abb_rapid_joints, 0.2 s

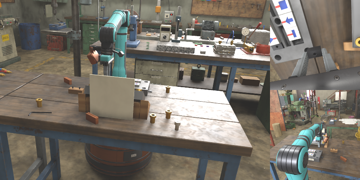R joints -15 -12 111 0 80 95, 521 124 104, 1 0 -100, 98 18 1, 35. Base. Camera 1677 691 524, -88 -30 -36, -34 94 5
MoveAbsJ [-15.2,-11.6,110.7,-0.4,80.3,95.0], vmax, fine, tool0;
g_MoveTo 35.3;
Set_base [0.0,0.0,0.0];

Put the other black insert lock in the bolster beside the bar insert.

MoveAbsJ [-18.0,-15.2,113.8,0.0,81.1,96.9], vmax, fine, tool0;
g_MoveTo 25.3;
Set_base [-0.1,-0.2,0.0];
